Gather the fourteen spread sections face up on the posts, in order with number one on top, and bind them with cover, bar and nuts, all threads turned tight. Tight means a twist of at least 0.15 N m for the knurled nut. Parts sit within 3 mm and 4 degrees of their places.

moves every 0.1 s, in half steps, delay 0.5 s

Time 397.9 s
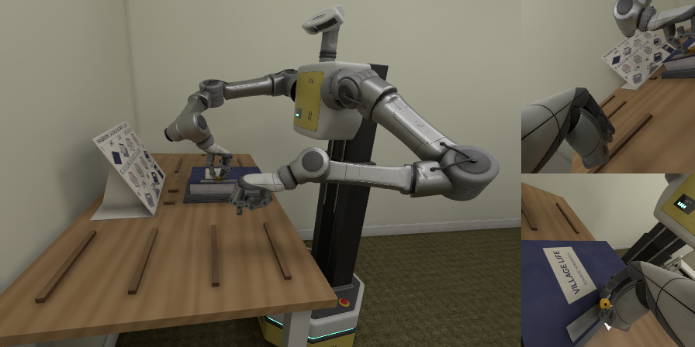C518 R460581488500600501581500559015t516534634i527565635m507565635r489546560e444504548 L488576407462593502592538495000t522453587i519448634m506453580r489457572e618537393

Rt500526490m499493497
Rt500526490
R502500504499508502500t500526490
R502500504499546502500t500526490
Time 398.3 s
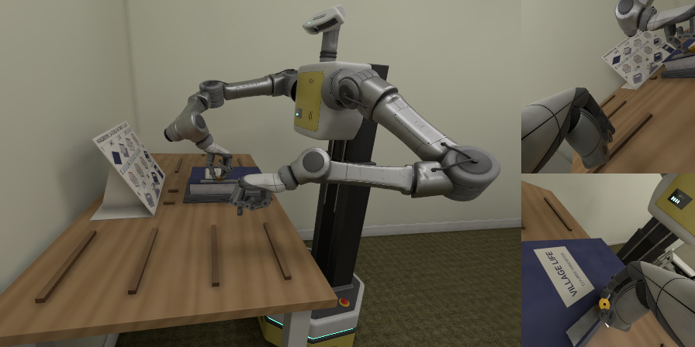C518 R461581488500600500583500556015t516534634i526566635m508564635r489546560e444505550 L489577407462593502592538495000t522453587i519448634m506453580r489457572e618537393

R500498503500580500500t500526490
R501498506498562499500t500526491m500496499
R502498504498524499500t500526490
Rt500525491i497486495m500493498
R504500501t499525491m500493497
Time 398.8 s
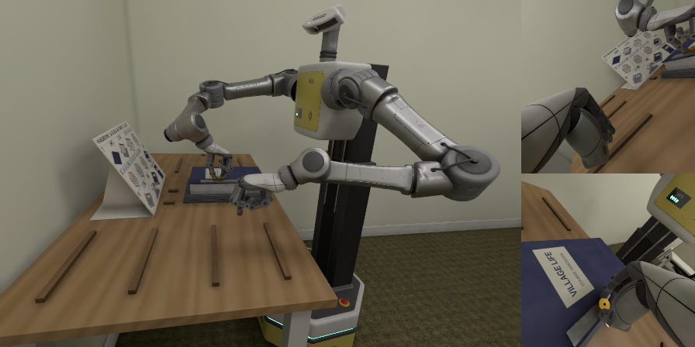C518 R461581488500600500583500555015t516534634i526566635m507564635r489546560e443506550 L488577407462593502592538495000t522453587i519448634m506453580r489457572e618537393

Rt499525491
Rt499525491m500494498
Rt499524491i497487495
Rt499524491
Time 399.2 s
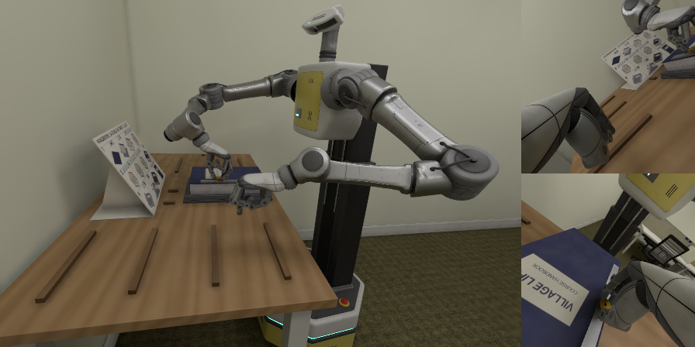C518 R460581488500600500598500518015t516534634i526566635m507564635r489546560e442508560 L488576407462593502592538495000t522453587i519448634m506453580r489457572e618537393

R503498502500508500500t499524491m500495498
R503500502499548502500t499524491
R502500501499580502500t499524491
R502498504498560499500t499524491
R504498505498524499500t499525491
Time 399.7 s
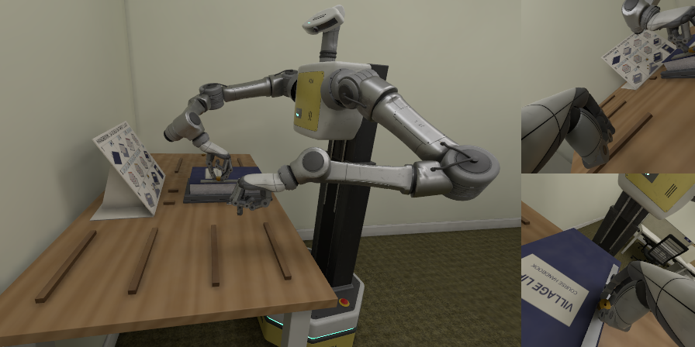C518 R460581488500600501598500518015t516534634i526565635m507564635r489546560e442508560 L488577407462593502592538495000t522453587i519448634m506453580r489457572e618537393

Rt500526491m499493497
Rt500526490i497486495
Rt500526490
Rt500526491
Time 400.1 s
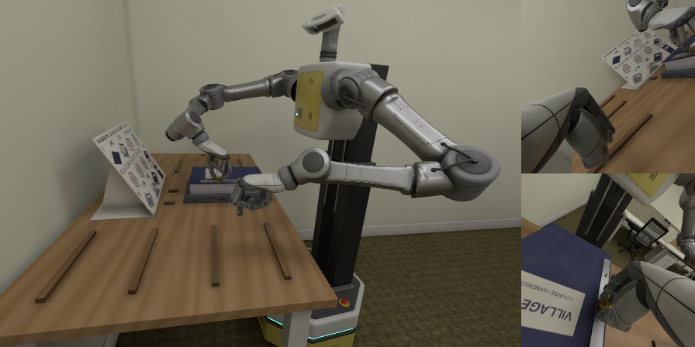C518 R460581488499600501599501486015t516534634i526566635m508564635r489546560e441509569 L488577407462593502592538495000t522453587i519448634m506453580r489457572e618537393

Rt500526491
Rt500526491
Rt499520493i498489496m500496498
Rt500507498i499496499m500499499
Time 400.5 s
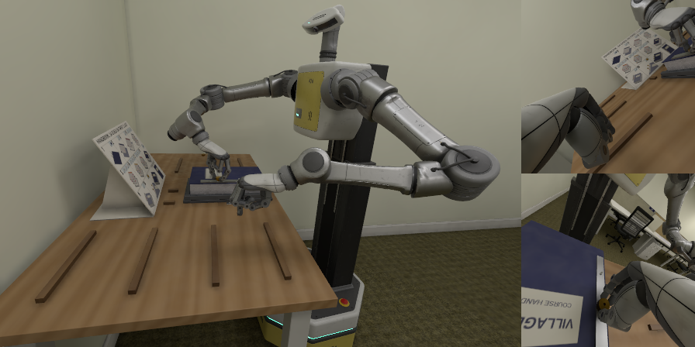C518 R460581488500600500597500476015t516533634i526566635m507564635r489546560e440510572 L488577407462593502592538495000t522453587i519448634m506453580r489457572e618537393

Rt500499500i500501500m500501500
hold
Ri500501500m500501500
Rt500501500i500501500m500501500
Rt500499499i500503500m500503500
Rt499495499i500507500m500509500r500499503
Rt499492499i500510500m500511500r500498506
Ri500507500r500497507
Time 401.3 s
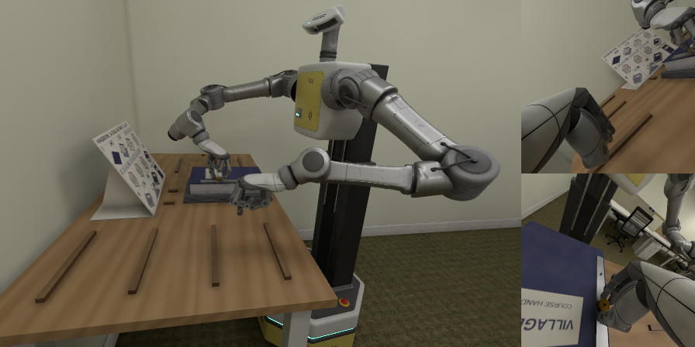C518 R461581488500600500597500476020t515530634i526567635m507565635r489546560e440510572 L489576407462593502592538495000t522453587i519448634m506453580r489457572e618537393

Rt500498500r500499506
Rr500500505
R499496504e500496497
R495486519500498500500r500500502e497486510
R490476538500494500500
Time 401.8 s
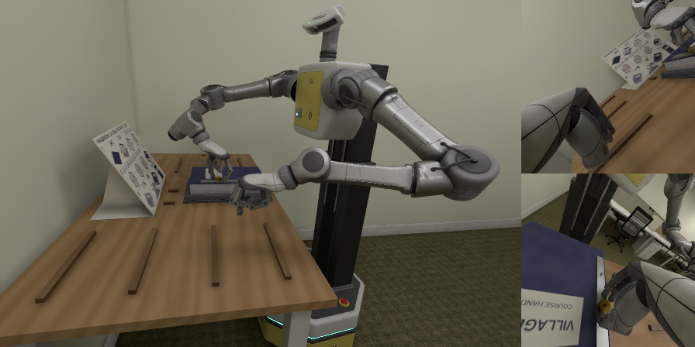C518 R461581488500600500597500476032t515526634i526574635m507574635r489545563e440510572 L488577407462593502592538495000t522453587i519448634m506453580r489457572e618537393

R480480568500488500500
R471488592500484500500
R469494605500484500500
R468498607501484498500
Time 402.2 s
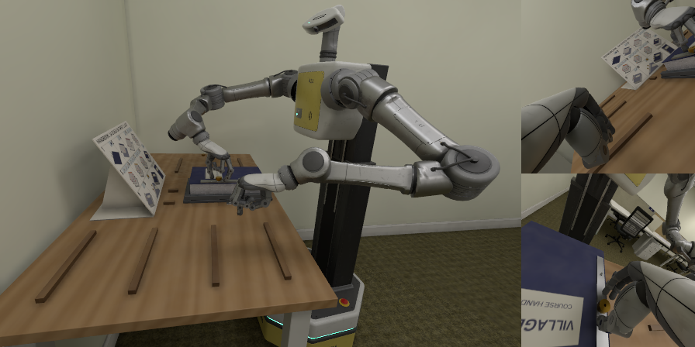C518 R461581488500600500597500476038t514523633i526577635m507578635r489544570e440509572 L488577407462593502592538495000t522453587i519448634m506453580r489457572e618537393

R468498607501482498500
R468496607501482498500
R468496607503484500500
R469496608502484501500
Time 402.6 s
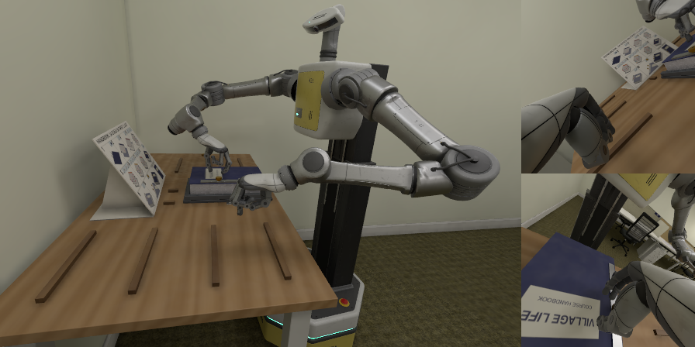C518 R456577502499600500599501484038t514524634i526577635m507578635r489544571e439505583 L488577407462593502592538495000t522453587i519448634m506453580r489457572e618537393

R469496608502482501500
R468498607503482500500
R468498607503482500500
R468498607503482500500
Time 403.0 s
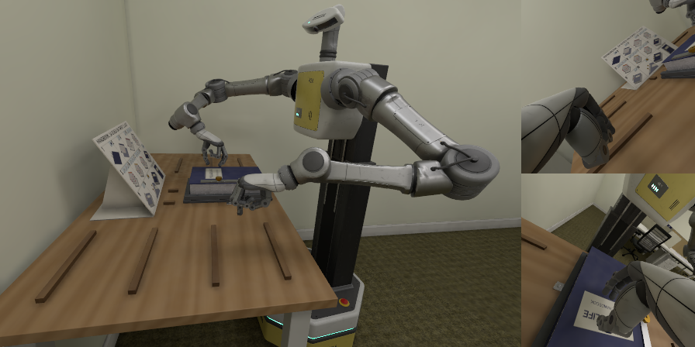C518 R449576524500600499600500496038t514524634i526577635m507578635r489544571e441502600 L488577407462593502592538495000t522453587i519448634m506453580r489457572e618537393

R468496607501484498500
R468496607502484501500e523476546
R466496608502482501500e522472540
R466496605503482500500
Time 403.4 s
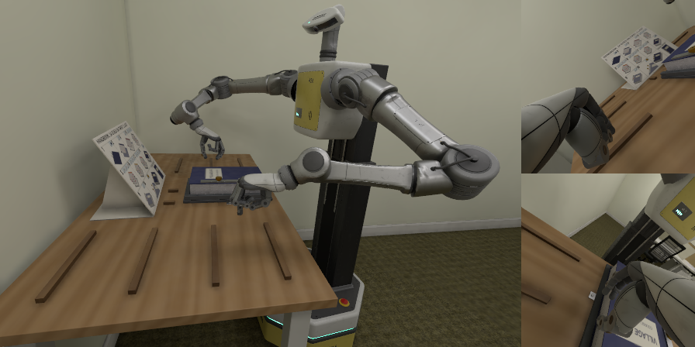C518 R442576547500600499600501509038t514524634i526577635m507578635r489544571e446498615 L489576407462593502592538495000t522453587i519448634m506453580r489457572e618537393

R468496607503482500500
R468498607502482501500
R468496607502484501500
R469496605502484501500
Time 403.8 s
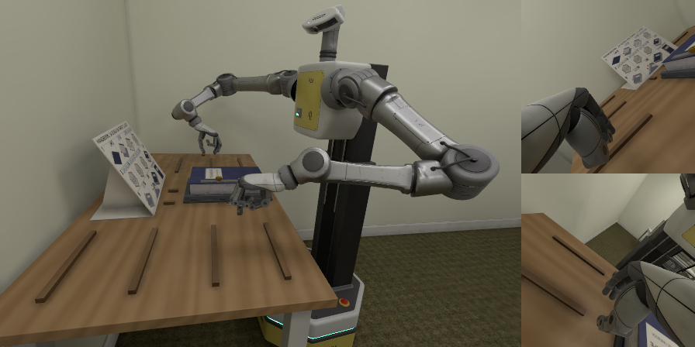C518 R435575570500600499598500522038t514524634i526577635m507578635r489544571e451493627 L488576407462593502592538495000t522453587i519448634m506453580r489457572e618537393

R468496607502482501500
R468496607502482501500
R469496605502482501500
R469496605502482501500
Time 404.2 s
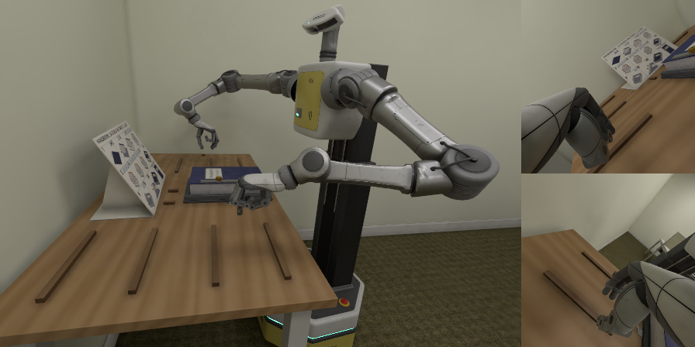C518 R428575593500600499594500535038t514524634i526577635m507578635r489544571e457489635 L488576407462593502592538495000t522453587i519448634m506453580r489457572e618537393

R469496605503484502500
R468498607503482502500
R468506602502480501500e500500500
R471520592502482501500
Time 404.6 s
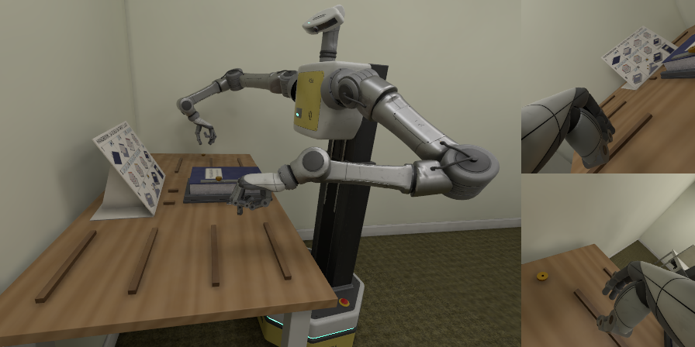C518 R420574616500600499589500546038t514524634i526577635m507578635r489544571e462486641 L488576407462593502592538495000t522453587i519448634m506453580r489457572e618537393

R483546558503484502500
R494568523503486502500
R499568504
R501554498
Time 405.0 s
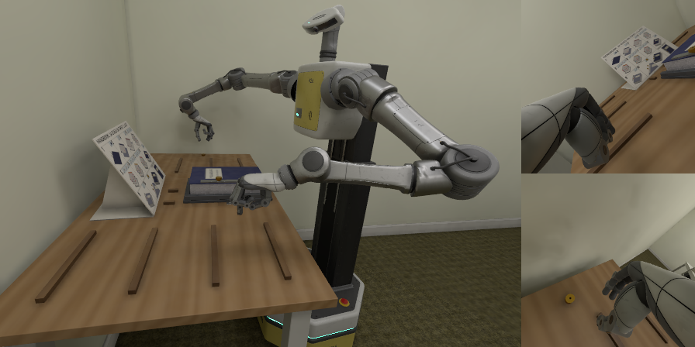C518 R413574639500600499582501557038t514524634i526577635m507578635r489544571e465485644 L488576407462593502592538495000t522453587i519448634m506453580r489457572e618537393

R501530498
hold
hold
hold
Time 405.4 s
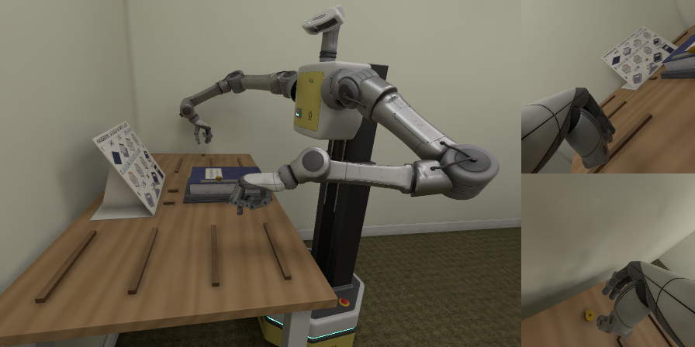C518 R409581652501600499575500566038t514524634i526577635m507578635r489544571e463490643 L488576407462593502592538495000t522453587i519448634m506453580r489457572e618537393

hold
hold
hold
hold
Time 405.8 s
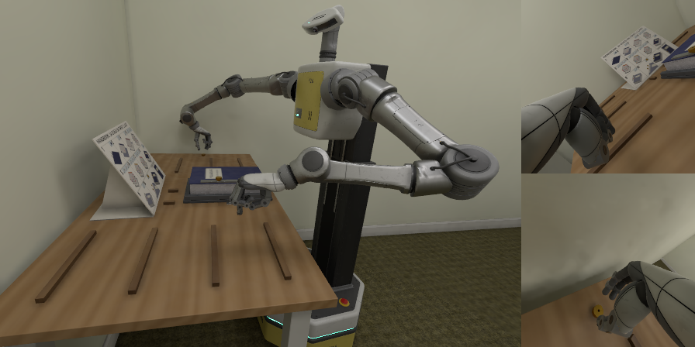C518 R409591652500600500574500567038t514524634i526577635m507578635r489544571e462495641 L488576407462593502592538495000t522453587i519448634m506453580r489457572e618537393

R503498500
R504498498
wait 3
R505518496
R506538495
R505544496
R504536498
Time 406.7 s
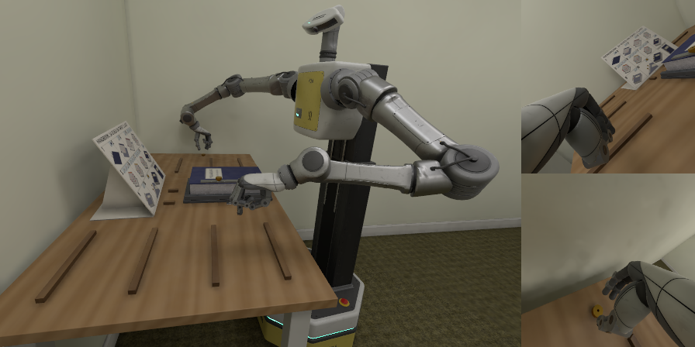C518 R409591652500600500574500567038t514524634i526577635m507578635r489544571e462495641 L488576407462593502592538495000t522453587i519448634m506453580r489457572e618537393

R503520500
R503504500
hold
Ri499499500m500499500
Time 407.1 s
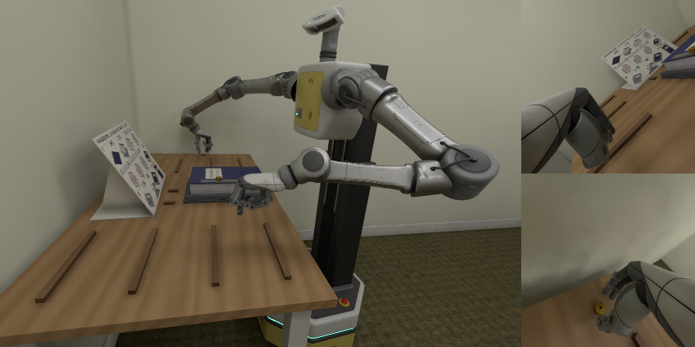C518 R410595651500600500574500567038t514524634i526577635m507578635r489544571e461498641 L488576407462593502592538495000t522453587i519448634m506453580r489457572e618537393

Rt501504500i499496500m500495500
Rt501507500i500492500m500492500
Rt502510500i500490500m500490500
Rt501508501i500496500m500496500
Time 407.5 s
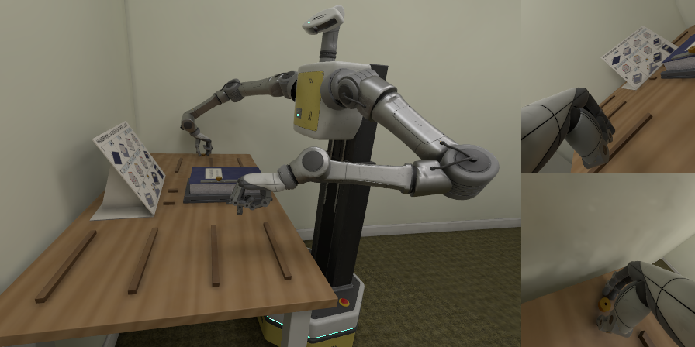C518 R410601651500600500574500567038t514524634i526577635m507578635r489544571e461501639 L488576407462593502592538495000t522453587i519448634m506453580r489457572e618537393

Rt500502501i500496500m500496500
Rt500504499i499497499m500497499
Rt501519493i498489497m499490496r500500497
R501494498500498500500t503532486i497484494m499486493
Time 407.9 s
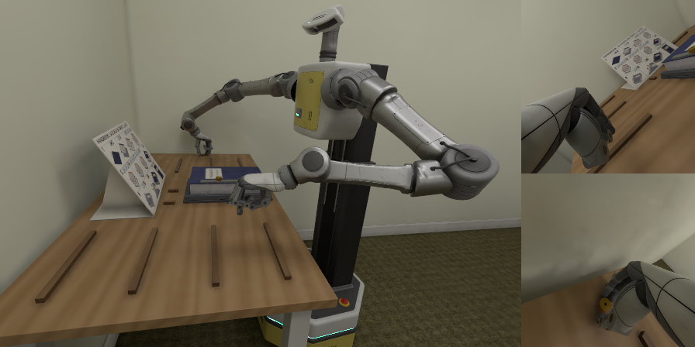C518 R410601651500600500574500567030t515527634i525573635m507573635r489544571e461501639 L488576407462593502592538495000t522453587i519448634m506453580r489457572e618537393

R501474498t502527489i498485495m499489495r500500497
R503450500500494500500t502525490i498483494m499488495r500500497
R503432500500482500500t501523492m499489496r500500497
R503420500500472500500t501521492i498484495m500490496r500500497
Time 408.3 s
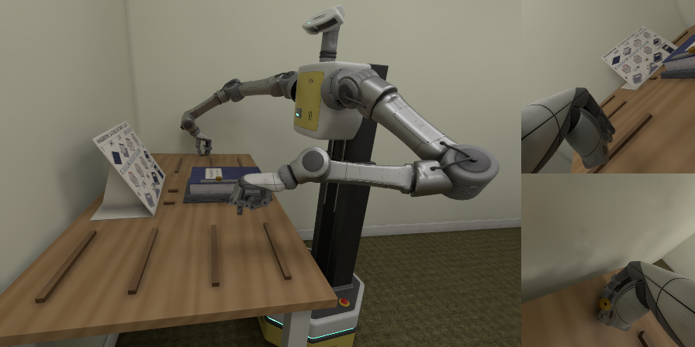C518 R410601651500600500574500567018t516533634i525567635m507566635r489544571e461501639 L488576407462593502592538495000t522453587i519448634m506453580r489457572e618537393

R503414500500466500500t500517494i498487496m501499500r500501497
R504416495500464500500t500512496i497489497m501504503r500501497
R510432480501464498500t499508498i497490497m501505503r500501497
R518452464501464498500t499505498i498491497m500505502
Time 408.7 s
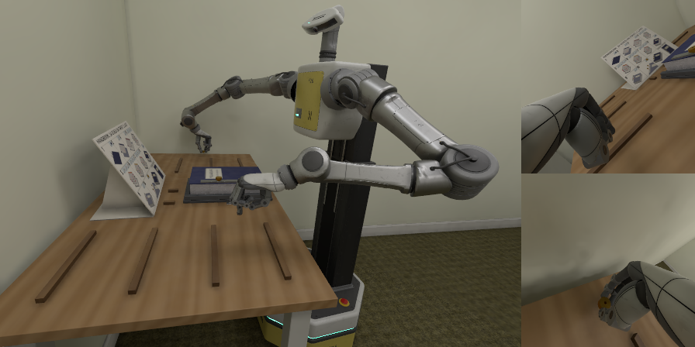C518 R410594651500600500571500571013t516536633i526568635m506562633r489544567e462497641 L488576407462593502592538495000t522453587i519448634m506453580r489457572e618537393

R527474442500464500500t498502500i498492498m500505502r500501498
R534490427498464499500t498501500i498493498m500505502
R536498421498464499500t499505499i498491498m501500500r500501500
R537498420500464500500t499508498i499493498m500496498e495488494
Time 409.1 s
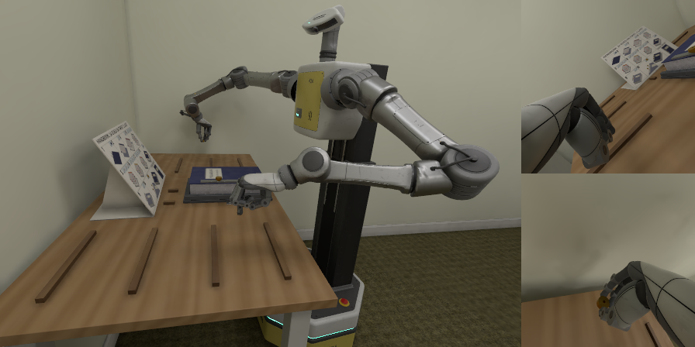C518 R411576650499600500550500586012t516537633i527569636m506560633r489545563e468483647 L488576407462593502592538495000t522453587i519448634m506453580r489457572e618537393

R538498418500464500500t500509498i499493498m500495498e492488491
R537498417498464499500t499509498e487494487
R537500420500464497500t499508498m500498500
R536500421500464497500t499507498m500499500
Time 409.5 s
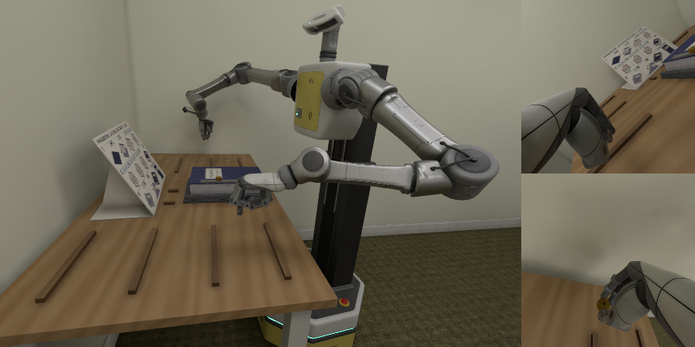C518 R416571637500600500524500597017t516533634i526567636m506565636r489546560e472477650 L488576407462593502592538495000t522453587i519448634m506453580r489457572e618537393

R537500420498464499500t499507499i499494499
R539498421500464500500t499505499i499495499m500499500r500500501
R539498421500462500500t499505499m500501500r500499502
R536498421498464499500t499504499i500496499r500499503
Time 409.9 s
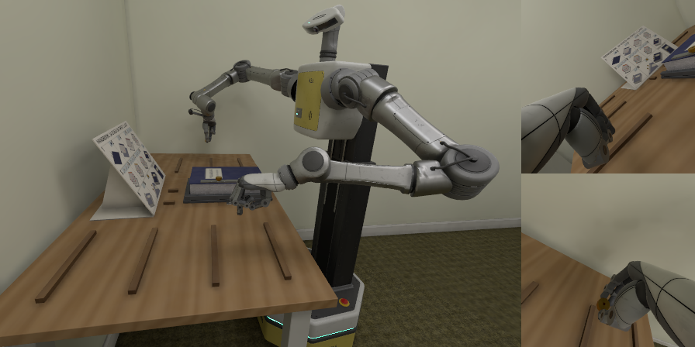C518 R424571619499600500496500600016t516533634i526567636m507563635r489546561e471474649 L488576407462593502592538495000t522453587i519448634m506453580r489457572e618537393

R537500420498464499500t499503499r500499503
R537500420500464500500t500503499i500497499m500499500r500499503e460506456
R537498420500464500500t500502499r500499503e458506447
R537498420498464499500r500499503e460510444
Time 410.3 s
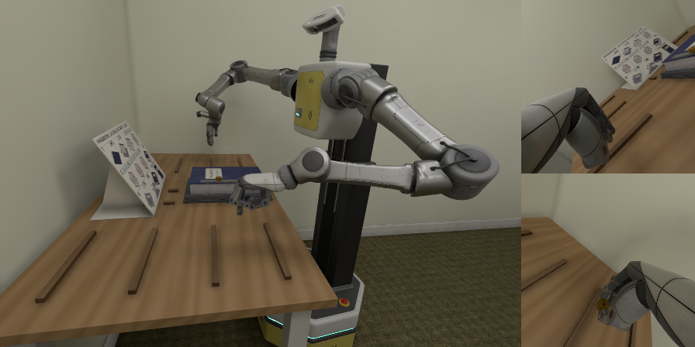C518 R431572604500600500472500596016t516532635i526566636m507563635r489546561e466475645 L488576407462593502592538495000t522453587i519448634m506453580r489457572e618537393

R537500420498462499500
R537500423500462500500t500504499
R536498421500464500500t500506499i499497499m500499499
R537500420498464499500t500507499i499496499r500501498
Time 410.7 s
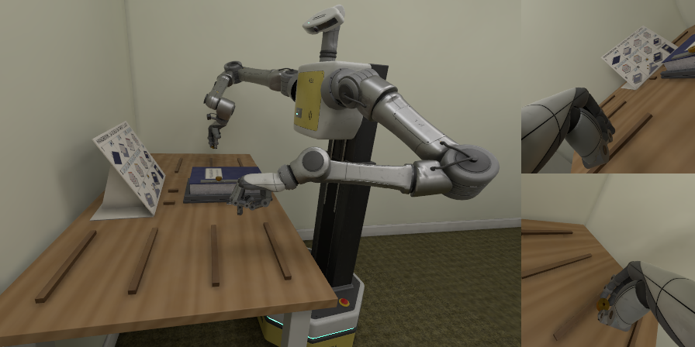C518 R440571584500600500444500583017t515532634i526566636m507564635r489545565e459477637 L488576407462593502593538495000t522453587i519448634m506453580r489457572e618537393

R537500420498464499500t500507499
R539500421498462499500t500506499r500501498
R537498423500462500500t500505499
R537498423500464500500t500504499i499496499m500500501e478506414
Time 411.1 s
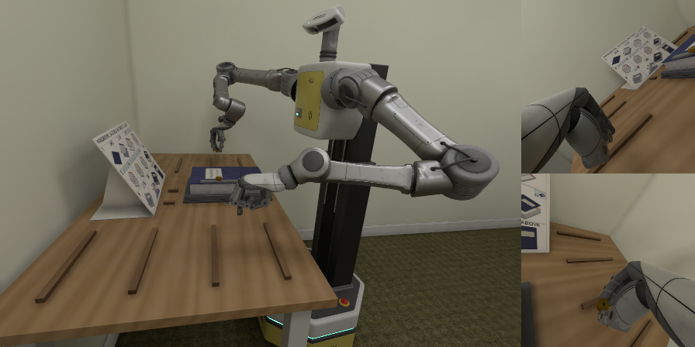C518 R446572568500600500425500566017t515531634i526566636m507563635r489544568e450480624 L488576407462593502592538495000t522453587i519448634m506453580r489457572e618537393

R537500423498464499500t500503499r500499501
R536500421497464500500i499497499
R536498421497464500500t500502499r500499502
R537498423498462499500m500500499
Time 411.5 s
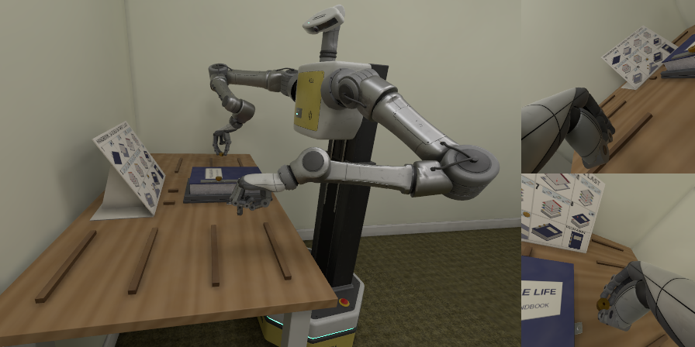C518 R455572548500600500408500539016t516533634i526567636m507563635r489545566e443484607 L488577407462593502593538495000t522453587i519448634m506453580r489457572e618537393

R537498423498462499500r500500502
R536498424498464499500t500505499i500497499m500499499
R536498424500464500500t501509498i500495499m500498499r500500499
R536498421497464500500t501512497i499494498m500496498r500500497
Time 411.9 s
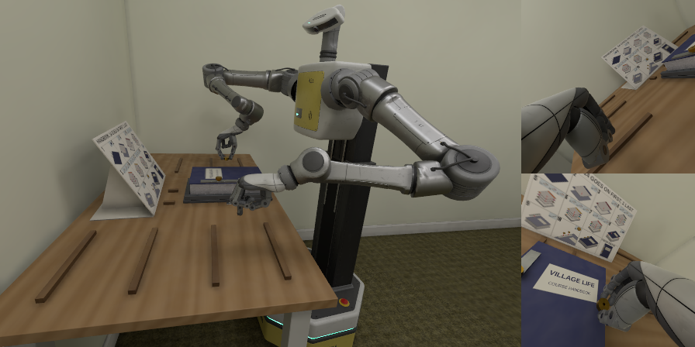C518 R463572530500600500401500513017t515532634i526567636m507564636r489544566e439486588 L488577407462593502592538495000t522453587i519448634m506453580r489457572e618537393

R537500423497464500500t501511497
R534500427498466499500t500509498m500497499r500500497
R526504444498472499500t500508498m500498500r500501497
R517508465498480499500t500509498r500501497
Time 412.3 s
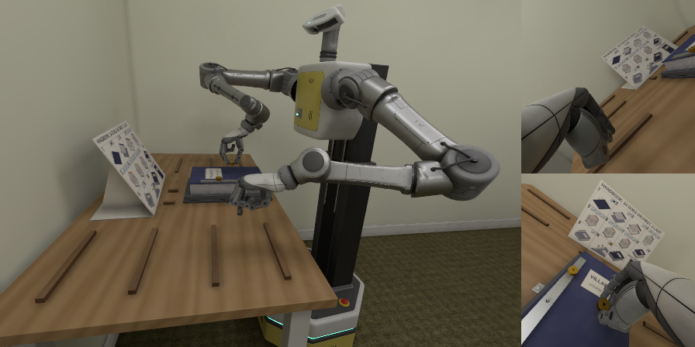C518 R471572513500600501401501485017t515532634i526566636m507563635r489544568e438486571 L488577407462593502592538495000t522453587i519448634m506453580r489457572e618537393

R508506486t500508498r500501497
R502500497t500507498r500501498
Rt500506499i499495499m500499500
Rt500506499r500500501
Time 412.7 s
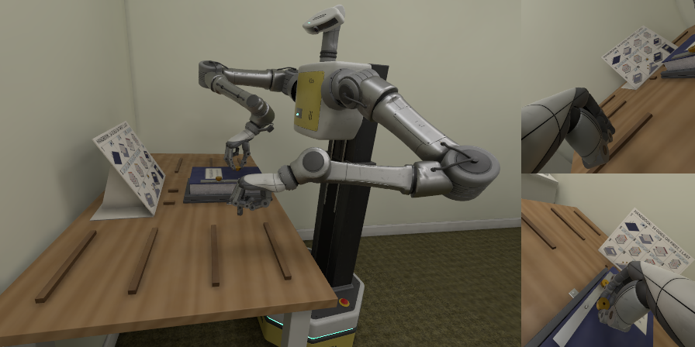C518 R478572496500600501409501459016t516533634i526567636m507563634r489544565e440485556 L489577407462593502592538495000t522453587i519448634m506453580r489457572e618537393

Rt500505499r500500502
Rt500504499i499496499m500500499r500499503
Rr500499503
Rt500503499m500501500r500499503
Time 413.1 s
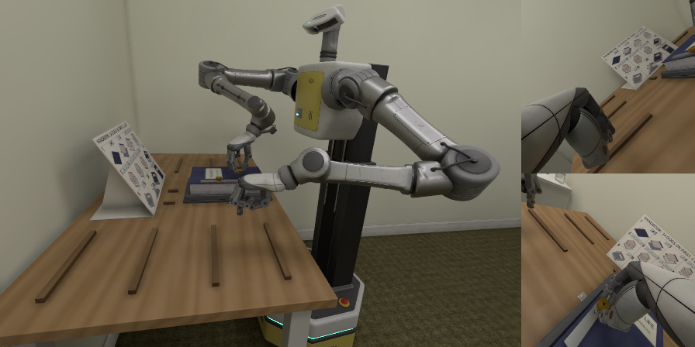C518 R480573492501600501411501454016t516533634i526566636m507563635r489546561e441486553 L488576407462593502592538495000t522453587i519448634m506453580r489457572e618537393

Ri500497499r500499503
hold
Rt500505499i500496499m500499500r500500501
Rt501507499i499495499m499498500r500501499
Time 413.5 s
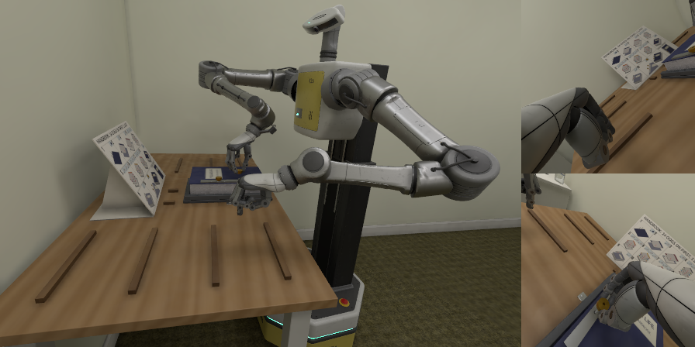C518 R480573492501600500411501454017t516532634i526567636m507563635r489545564e441486553 L488577407462593502592538495000t522453587i519448634m506453580r489457572e618537393

R502500504m499498499r500501498
R501500506
Rt500504499m501500500
Rt500503499i499496498
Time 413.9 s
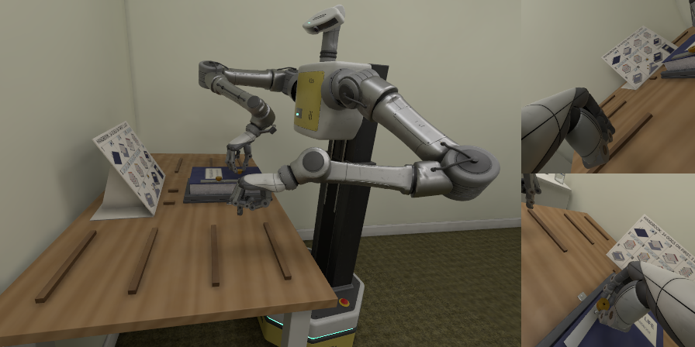C518 R480573492501600500411501454017t515532634i526567636m507564635r489544567e441486553 L488577407462593502592538495000t522453587i519448634m506453580r489457572e618537393

Rt500503499m500501500r500500501
Rt500503499i499497499r500499502
R502504504
R501516506t501507498i499496499m500498499
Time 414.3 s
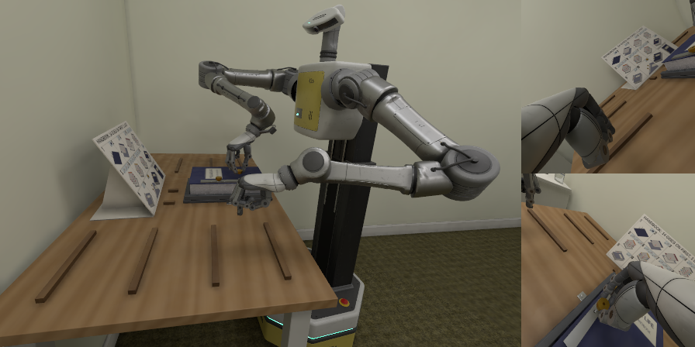C518 R479574493501600500411501454016t516533634i526567636m506563635r489545565e441486553 L488577407462593502592538495000t522453587i519448634m506453580r489457572e618537393

R501524506t501509498i499494498m500497499r500501498
R501522506t501510498m500497499r500500497
R502516504t501510498i499493498m500497499r500501497
R500514503t500509497r500501497
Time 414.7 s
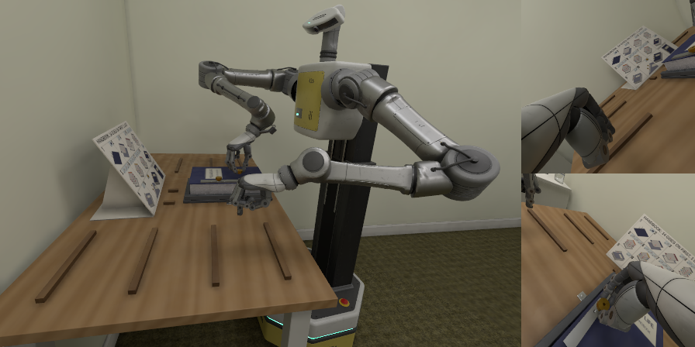C518 R479574493501600500411501454017t515532634i526567636m507564635r489544567e441486553 L488577407462593502592538495000t522453587i519448634m506453580r489457572e618537393

R502510501t500508498m500498500r500501497
Rt500506499i499494499m500499500r500501498
Rt500506499
Rt500506499i500495499r500500501
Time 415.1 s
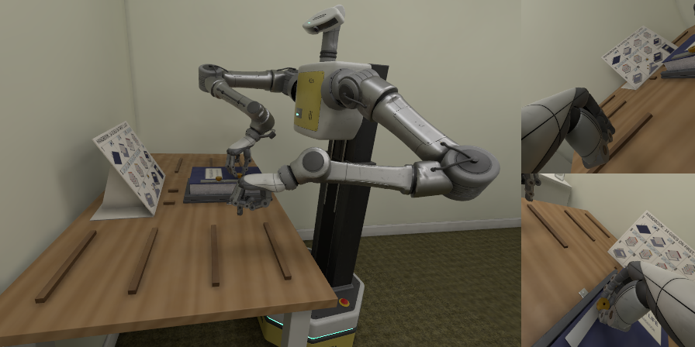C518 R479578494501600500411501454016t516533634i526567636m507563634r489544565e441489553 L488577407462593502592538495000t522453587i519448634m506453580r489457572e618537393

Rt500505499i500496499m500500499r500499502
Rt500504499m500501500r500499503
Rt500503499r500499503
Ri499497499r500499503
Rt500502499r500499503
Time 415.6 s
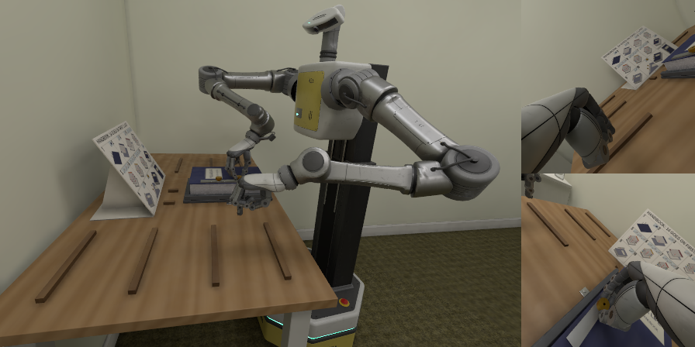C518 R479580493501600500411501454016t516533634i526567636m507563635r489546561e441491553 L488577407462593502592538495000t522453587i519448634m506453580r489457572e618537393

Rr500500503
Rt500503499r500500502
R502500504500512500500t500507499i499495499m500498500r500501500
R502500504500536500500t501509498i499494498m500497499r500501497
